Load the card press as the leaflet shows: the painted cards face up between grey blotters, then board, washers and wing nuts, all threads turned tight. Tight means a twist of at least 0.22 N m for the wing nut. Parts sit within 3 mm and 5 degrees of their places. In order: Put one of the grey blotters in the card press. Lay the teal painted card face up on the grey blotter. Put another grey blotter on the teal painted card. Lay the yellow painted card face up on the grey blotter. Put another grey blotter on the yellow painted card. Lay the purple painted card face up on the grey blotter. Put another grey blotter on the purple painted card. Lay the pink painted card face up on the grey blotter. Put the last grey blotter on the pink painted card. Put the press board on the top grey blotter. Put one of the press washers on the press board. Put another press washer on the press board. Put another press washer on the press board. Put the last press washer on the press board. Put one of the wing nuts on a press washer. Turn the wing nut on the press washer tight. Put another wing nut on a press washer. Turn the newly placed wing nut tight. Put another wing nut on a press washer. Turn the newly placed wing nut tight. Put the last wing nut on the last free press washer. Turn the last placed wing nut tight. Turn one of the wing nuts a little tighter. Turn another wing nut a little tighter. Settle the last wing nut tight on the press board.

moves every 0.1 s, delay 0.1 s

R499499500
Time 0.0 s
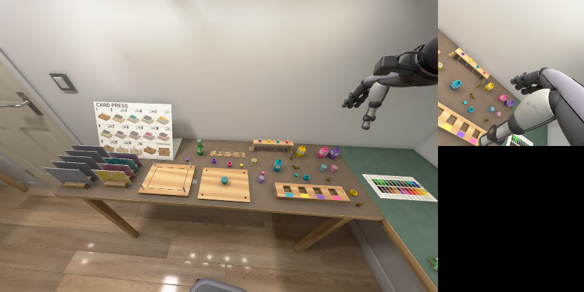C543 R580543330500600500522500598081t513490603i518589604m503590605r489590602e594538246 E513543

hold
Ri501500500r500491501
Rm501500500r500464495
Ri502500500m502500500r502447473
Rr502458456
Rr502482464
Rr501496482
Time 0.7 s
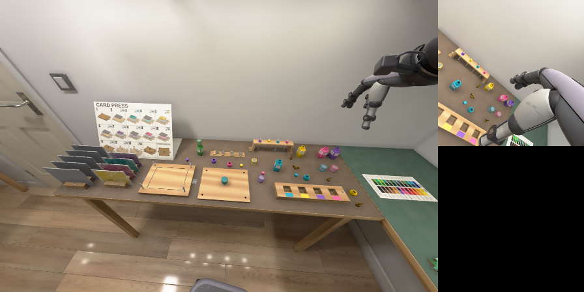C543 R580543330500600500522500598081t513490603i520589604m505590605r491536577e594538246 E513543

Rr500499494
Rr500500495
R498497499
R498491499e500492500
R498481500e500483500
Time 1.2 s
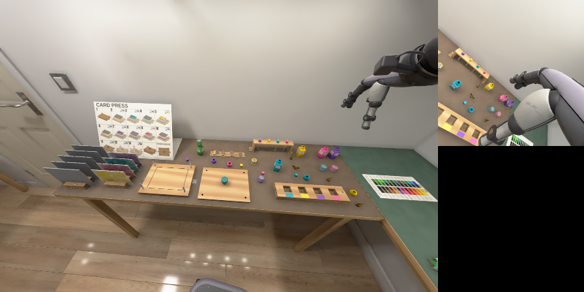C543 R580543330500600500522500598081t513489603i520589604m505590605r491534556e594538246 E513543

R499472500e499474500
R499467500e499470501
R499466500e499469501
R498467500e499469500
R498470500e500471500
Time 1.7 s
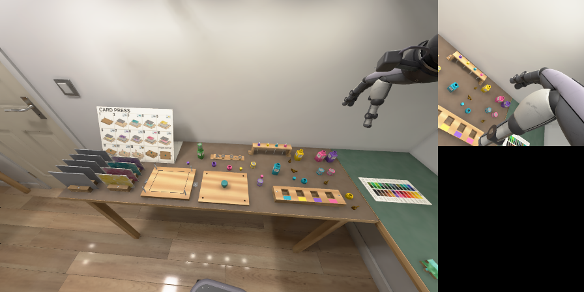C543 R580542330500600500522500598081t513489603i520589604m505590605r491534555e594537246 E513543

R498471499e500471499
R499473499e501473499
R499478499e503476498
hold
hold
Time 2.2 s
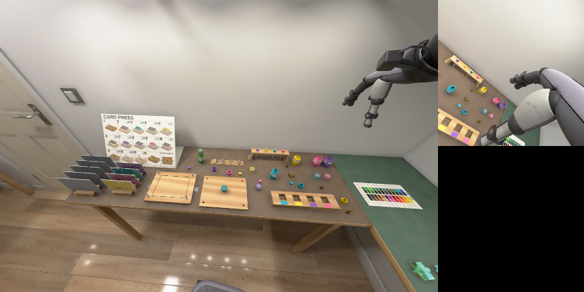C543 R580542330500600500522500598081t513489603i520589604m505590605r491534555e594537246 E513543

hold
hold
hold
R498499500 B500501500
B499504500
B499511499
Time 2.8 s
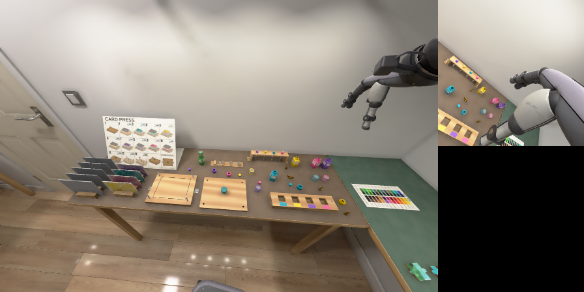C543 R580543330500600500522500598081t513489603i520589604m505590605r491534555e594538246 E513543

B498518498
B497526497
B495533497
B495540496
B494545495
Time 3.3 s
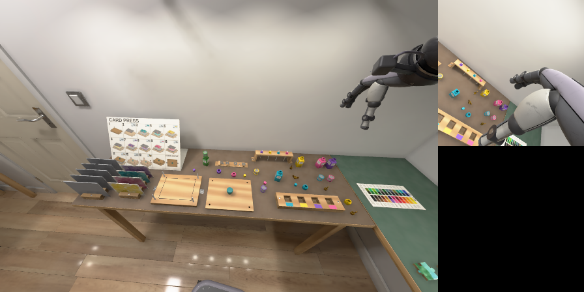C543 R579543330500600500521500598081t513489603i520589604m505590605r491534555e593537246 E513543

B494550495
B493556495
B492561494
B492565493
B492568493
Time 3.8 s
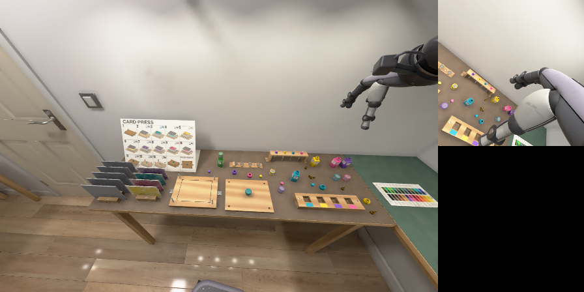C543 R579543330499600500522500598081t513489603i520589604m505590605r491534555e593537246 E513543

B491572493
B491574493
B491575492
B491576492
B490576492
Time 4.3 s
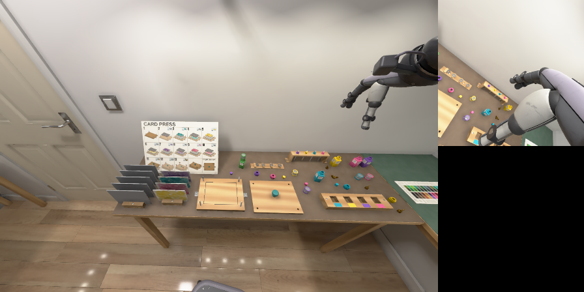C543 R580543330500600500522500598081t513489603i520589604m505590605r491534555e594538246 E513543

B490576493
B490574493
B491573493
B492570493
B492567493
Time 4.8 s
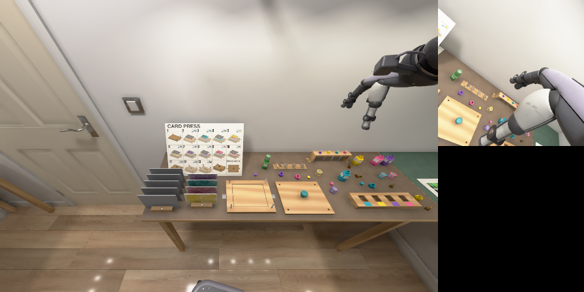C543 R580543330500600500522500598081t513489603i520589604m505590605r491534555e595538246 E513543

B492562493
B493558494
B494553495
B494548495
B494541496
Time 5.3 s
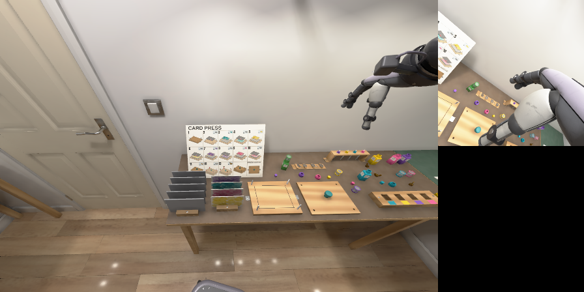C543 R580543330500600500522500598081t513489603i520589604m505590605r491534555e595538246 E513543

B495535497
B496528497
B497522497
B498514498
B499507500
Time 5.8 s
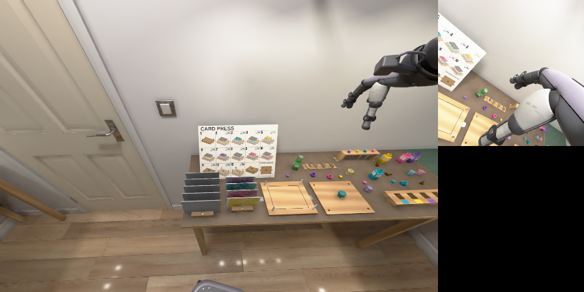C543 R580543330500600500522500598081t513489603i520589604m505590605r491534555e595538246 E513543

hold
hold
hold
hold
hold
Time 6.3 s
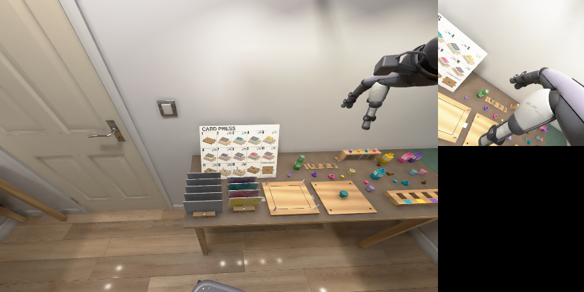C543 R580543330499600500522500598081t513489603i520589604m505590605r491534555e594538246 E513543

E496501
E478507
E452516
E433523
E433523
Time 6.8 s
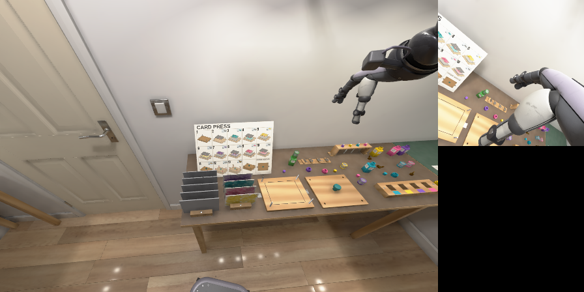C544 R573543336500600500515500599081t513489603i520589604m505590605r491534555e593537252 E509544

E453516
hold
hold
hold
hold
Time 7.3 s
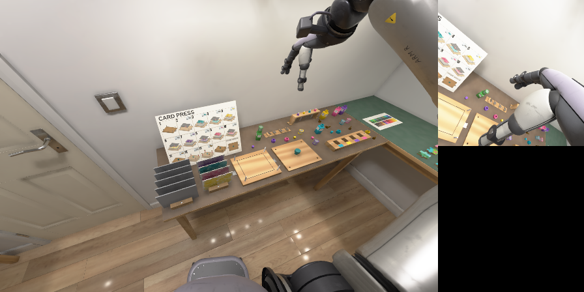C549 R546541352500600500491500600081t513489603i520589604m505590605r491534555e586536275 E495549

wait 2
R493505497t500505501i500492501m500495500
R485513494500499500500t500512501i500485501m500488500
R471525489500498500500t500512501i500487500m500488500
R460536485500497500500t500512500i500489500m500488500
R449545481500496500500t500512500i500488500m500488500
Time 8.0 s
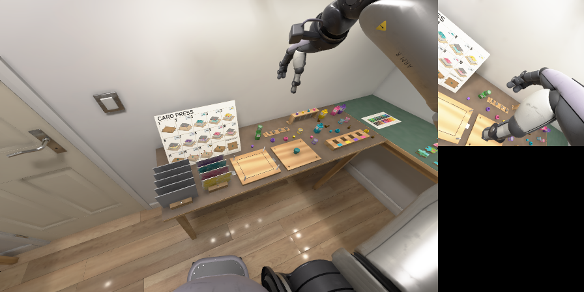C549 R543545350499600500490500600065t513500605i520575605m505579605r491534555e586537275 E495549

R442551478500495500500t500512500i500488500m500488500
R438555476500495500500t500512500i500488500m500488500
R437557476500495500500t500511500m500488500
R437557476500495500500t500510500i500495500m500492500
R437557476500495500500t500503500i500496500m500495500
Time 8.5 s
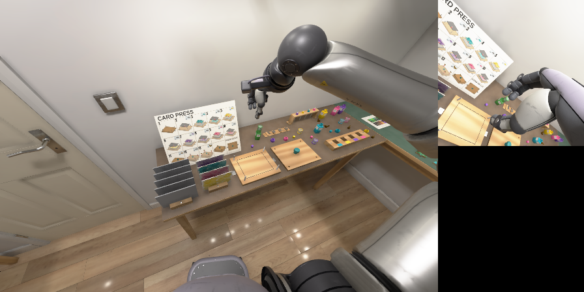C549 R522564343500600500485500599030t513517605i520559605m505561605r491534555e586538278 E495549

R437557475499494500500t500504500m500497500
R437557475499494500500t500503499i500498499m500498499
R437557475500495500500t501509498i500495499m500495499r500500498
R438557476500495501500t500502500i500499500m500499500r501500500e453499534
R437557476500495501500t500504499i500498500m500498499r500500499e447503536
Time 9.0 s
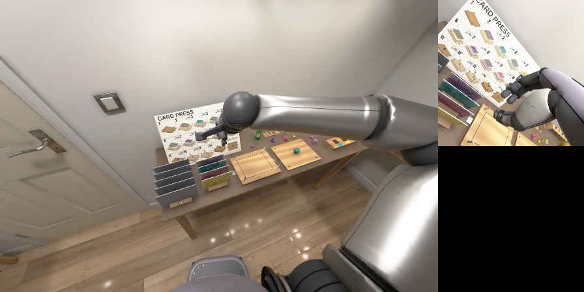C549 R498586334501600500478500597016t513525604i520553605m505554605r491534555e575535287 E495549

R437557476500495501500t499497501i500502501m500502501r500500501e441508536
R437557475500495500500e435512534
R437557475500495500500i500502500
R437556475500495500500
R439555476500495501500
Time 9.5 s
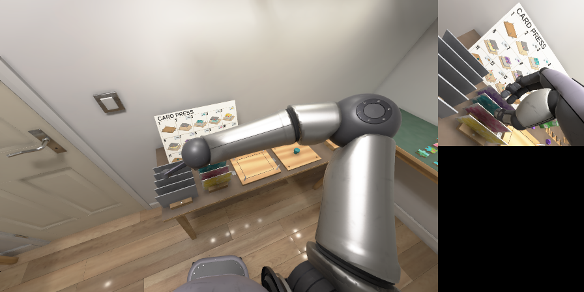C549 R474608325501600500472500596017t512525604i520554606m505555606r492534555e552538301 E495549

R447551479500495501500
R458546483
R474539489
R487532494
R495521497
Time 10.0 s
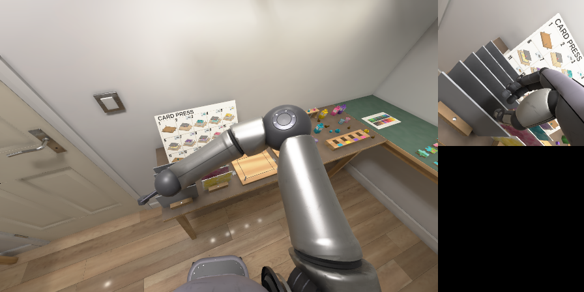C549 R455628317501600500466500594018t512524605i520555605m505555606r492534555e529547306 E495549

hold
hold
hold
hold
R501507499500499500500
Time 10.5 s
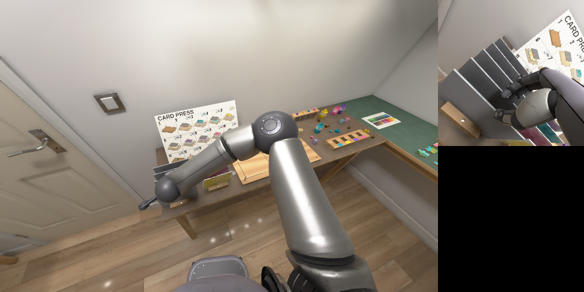C549 R453633317500600500466500594018t512524605i520555605m505555606r492534555e526551307 E495549

R501514498e498511503
R501520498e497515504
R500521499
R500515499
R500509499
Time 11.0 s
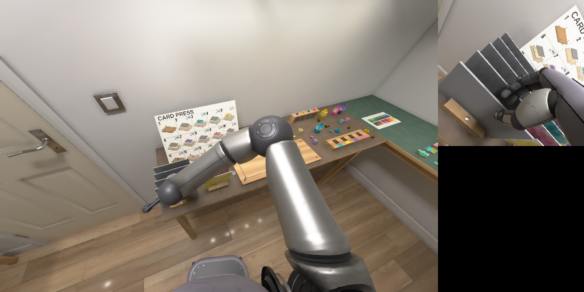C549 R454639316500600500466500594018t512524605i520555605m505555606r492534555e525554308 E495549

hold
Rt500505500i500496500m500495499
Rt500506500m500494500
Ri500495500
Rt500505500i500495500m500495500
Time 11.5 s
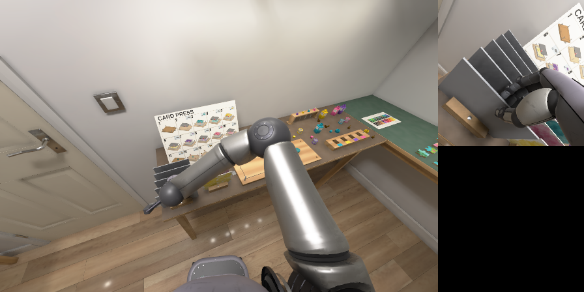C549 R454641316500600500465500594010t512529605i520551605m505550606r492534555e524556308 E495549

Rt500505500i500495500m500494500
Rt500505500i500495500m500494500
Rt500505500i500495500m500495500
Rt500505498i500498499m500497498
Rt501514495i499495498m499494496r500500499
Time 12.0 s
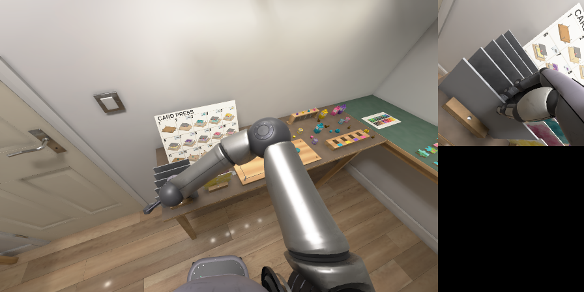C549 R454641316500600500465500594000t512532606i520545606m505545607r492534555e524556309 E495549

Rt503522490i498492496m499490494r500500497
Rt503523489i497490496m499489494
Rt503523489i497490495m499488493
Rr500500498
Ri498489495r500500498
Ri498490496r500500498
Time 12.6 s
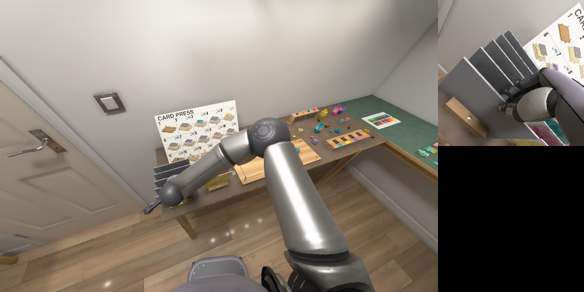C549 R454641316500600500465500594000t513535604i520545605m508544605r492534552e524556308 E495549

hold
R500499499r500500498
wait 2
R499490499r500501499
R499479499
R499462499
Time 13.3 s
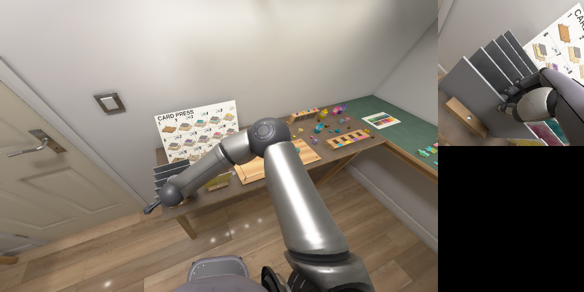C549 R454640316500600500465500594000t513535604i521545605m508544605r492534548e525555308 E495549

R499448499
R499435499r500501499e518465489
R499428499e520464487
R500425499e521465486
R504425500500503501500e522467484
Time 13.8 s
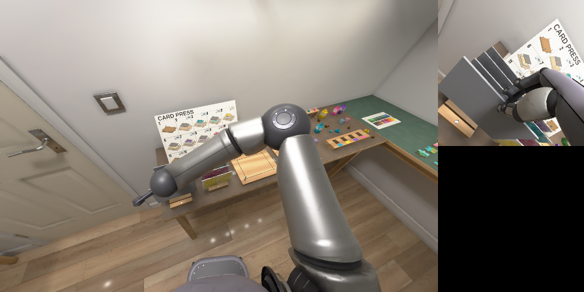C549 R454621316500600500466500594000t513535604i521545605m508544605r492536547e530544305 E495549

R516432503499513504500
R531442506497525509500
R546457508495536513500
R556469510494543516500
R561478511494547517500
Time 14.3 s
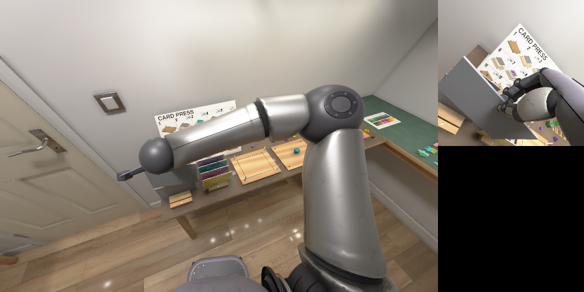C549 R461596318492600498485501599000t513535604i521545605m508544605r492536547e542533300 E495549

R562481512494548517500
R562483511494549518500
R562484511493549518500
R562487512493550518500
R561491514493550517500e544512483
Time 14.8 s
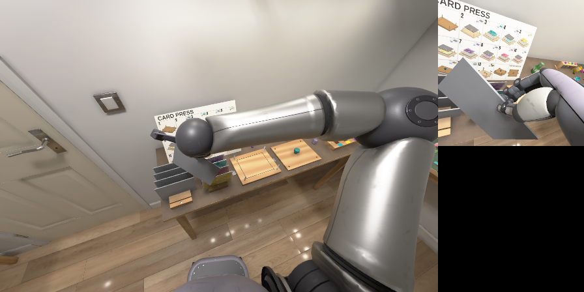C549 R484588323468595503545513588000t513535604i521545605m508544605r492536547e561532293 E495549

R559500516493549517500t503522489m497487493
R557509519494549517500
R555520523494549518500
R553528527494549517500m501490495
R550537529494548517500
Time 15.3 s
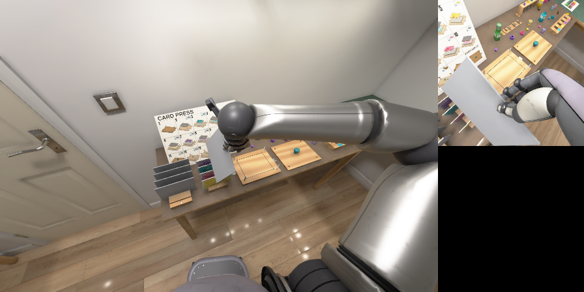C549 R506588330453586521584536541000t513534604i521545605m503543605r492536547e577538287 E495549

R548544531494546516500
R546548532494545516500
R544550533494544516500
R543550533494544516500
R543550533495544516500
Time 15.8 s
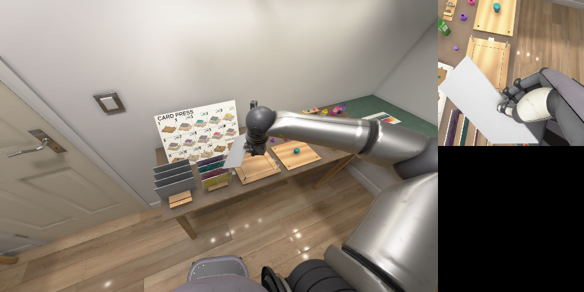C549 R525604343454578543581557484000t513534604i521545605m505544606r492536547e585549286 E495549

R543550533495544515500
R543550532495543515500
R539548530495540514500m499489494
R534544526496534512500
R523538518497524508500
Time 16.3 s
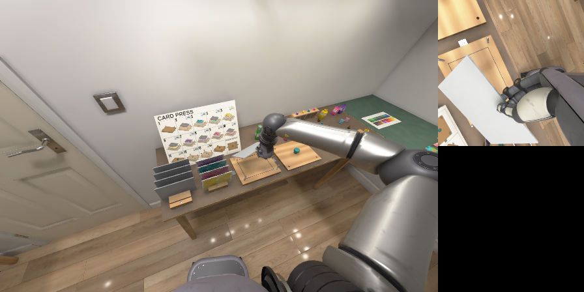C549 R542624357469574560544567441000t513534604i521545605m506544606r492536547e587558288 E495549

R512530510
R504520503500506502500
hold
hold
hold
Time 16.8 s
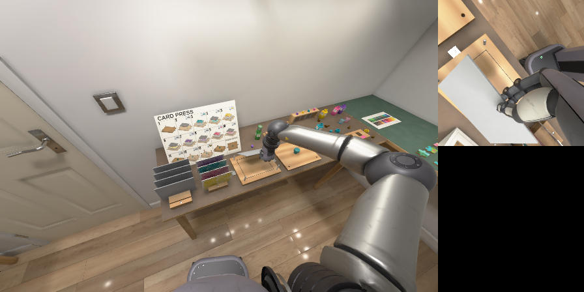C549 R548635362477573564526568432000t514534604i521545605m506544606r492536547e586563290 E495549

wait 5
R498498499
hold
hold
R499499499
Rt501522490m498489493
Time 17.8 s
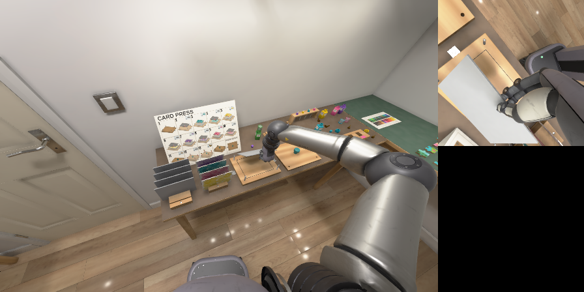C549 R548635362477573564525568432000t514534604i521545605m506544606r492536547e586563290 E495549

hold
R499500499
R499505498500499499500
R500511496500498498500e501506500
R500519495500497497500m500490495e500510502
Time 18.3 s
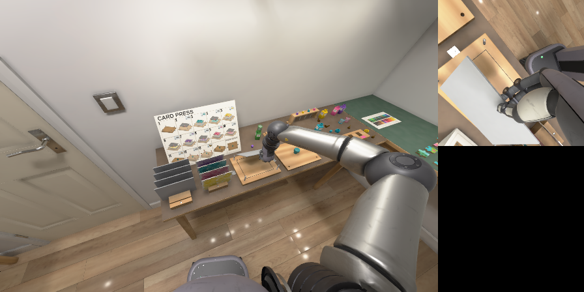C549 R548636362477573564526568432000t513534604i521545605m504543605r492536547e586563290 E495549

R500522494501496496500
R500522494
R500518495501497497500
R500514496
R499510497t501517493i498492497m499491495
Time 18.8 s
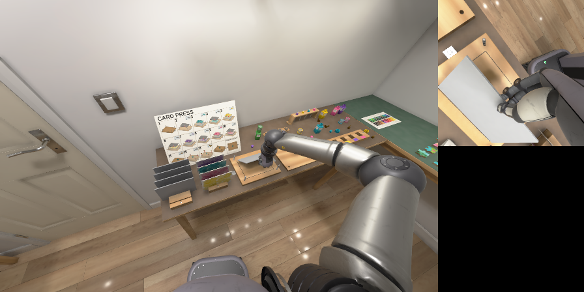C549 R549644360477574564532568433000t513534604i521545605m505544606r492536547e586566291 E495549

Rt500506498i499497499m500497499
Rt500499500i500501500m500501500
Rt500498500i500502500m501502500
Rt500497500i500503500m500503500
Rt500497500i500504500m500504500
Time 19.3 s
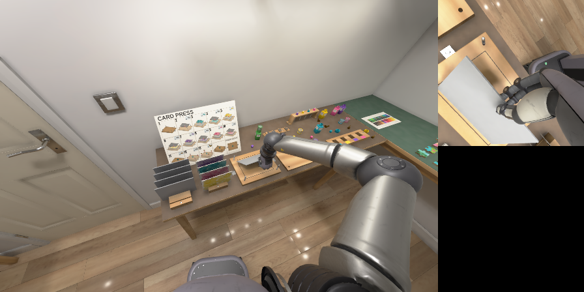C549 R549647359477574564532567434002t513532605i521547605m505546606r492536547e586567291 E495549

Rt500492500i500508500m500509500r500499504
Rt500494500m500507499r500498505
Ri499504500r500498505
Rt500498500r500499504
Rr500500503
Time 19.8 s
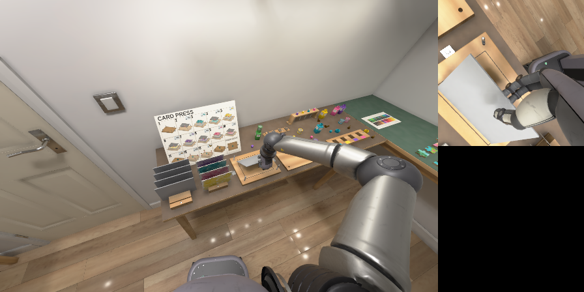C549 R549647359477574564532567434017t513525605i520555605m505554605r492534552e586567291 E495549

R500498498504501502500
R501498496508502505500
R502501493508503506500r500500501
R503505491504504505500
R504513489500504504500
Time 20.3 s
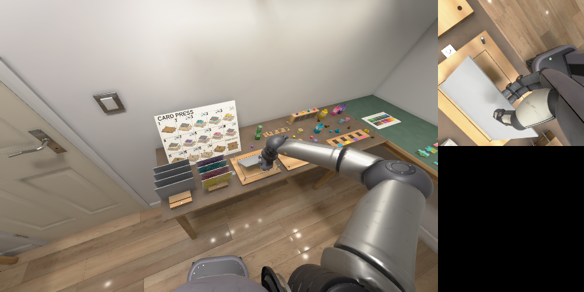C549 R549646359475568569528573438018t513524605i520555605m505555605r492534555e588568289 E495549

R504520488497504503500
R504525487493503500500
R503528489489502498500
R502528492484501495500
R501526495480500493500
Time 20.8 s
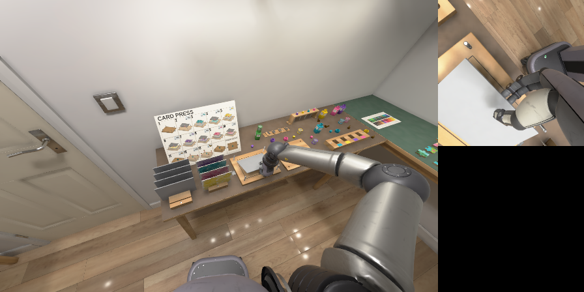C549 R551655354477573565524568431018t513524605i520555605m505555605r492534555e589570288 E495549

R499521498477500492500
R499516500477500491500
R498510498480500493500
R499505495485499495500
R497502493491494497500
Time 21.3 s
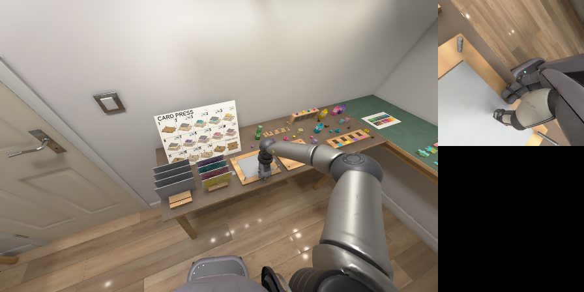C549 R552663353486590541530544415018t513524605i520555605m505555605r492534555e578574298 E495549

R494500494496489498500
R493500499
R493500504500493500500
R494500507500497500500
R495500507
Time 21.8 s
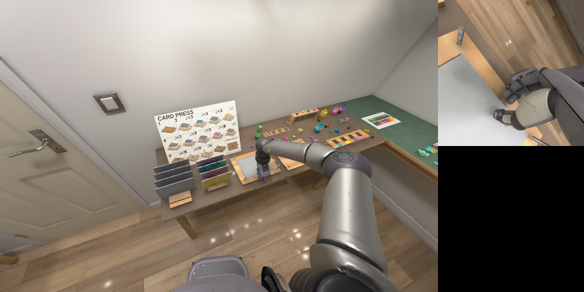C549 R550664352484592535539538416018t513524605i520554605m505555605r492534555e574575301 E495549

R497500505i501502500
R498500502
R501498496
R503496491
R504494487i500501501
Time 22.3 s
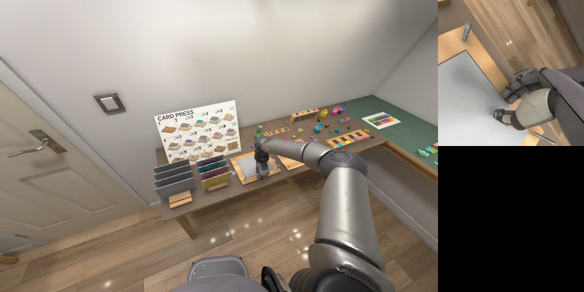C549 R549663353483592534540538416018t513524605i520555605m505555605r492534555e573575301 E495549

R504493486
R502494489i499499500
R501496493
hold
hold
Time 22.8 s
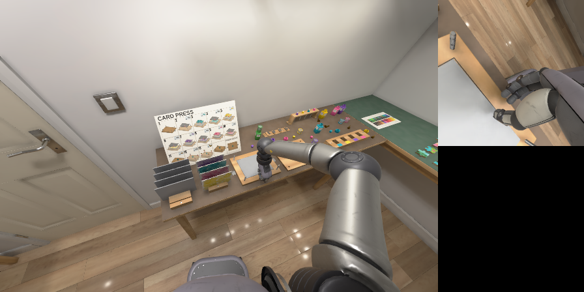C549 R551662349483592535540538417018t513524605i520555605m505555605r492534555e577573299 E495549

hold
R500490497
R500480495500499500500
R498466493501494499500
R493457491501487497500
R483460494502474495500
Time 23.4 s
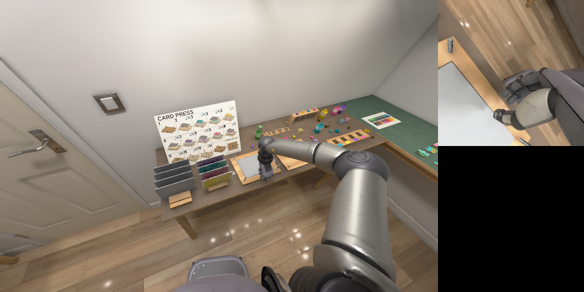C549 R551657348483592534541538417018t513524605i520555605m505555605r492534555e579570297 E495549

R474468498503462493500
R467477501503454491500
R464482503504450490500
R463484503504448490500
R463484504504448490500e484488508
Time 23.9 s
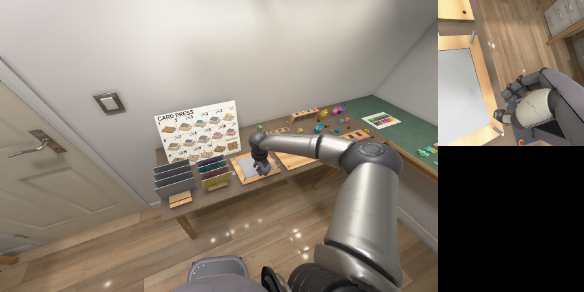C549 R542645347476593528577536447018t513524605i520555605m505555605r492534555e577562298 E495549

R462484504504448491500
R462484504504448491500
R461485504504448491500
R461486504504448490500
R461487504504448490500
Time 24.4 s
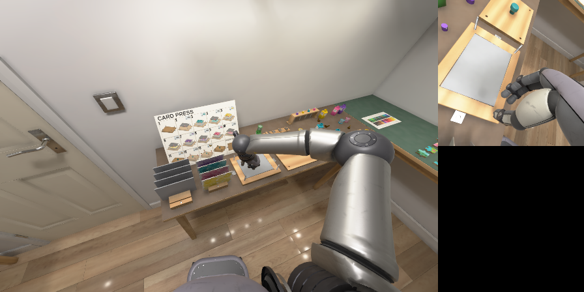C549 R527639348473595515596526512018t513524605i520555605m505555605r492534555e571557301 E495549

R461488504504448490500
R460489504504448490500
R460490505504448491500
R460491505504448491500
R460491505504448491500e491494502
